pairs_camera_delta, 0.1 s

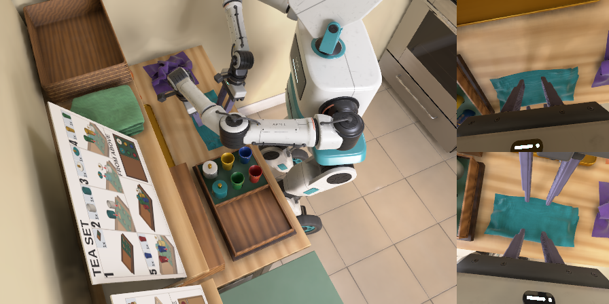R -28 -169 1453, -31 57 76, -40 -80 44, 43. L -121 -135 1433, 17 41 90, -40 -80 44, 45. Base. Camera 1230, 3 -49 -87

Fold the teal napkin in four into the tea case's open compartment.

R: position x=+0 y=+1 z=+0 rotation rx=-0.1 ry=+0.0 rz=-0.1 | L: position x=-1 y=+1 z=+0 rotation rx=+0.0 ry=-0.1 rz=-0.4 | base forward=+0 left=+0 turn_left=+0.0
